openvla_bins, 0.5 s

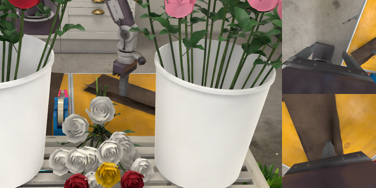R -72 -1 1769, -9 88 46, -46 37 -80, 0. L -114 -353 1997, -8 87 49, 15 49 -86, 110. Camera 1581, 8 -87 -49

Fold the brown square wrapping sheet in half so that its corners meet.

123 133 119 128 128 128 84 128 128 128 128 128 128 255
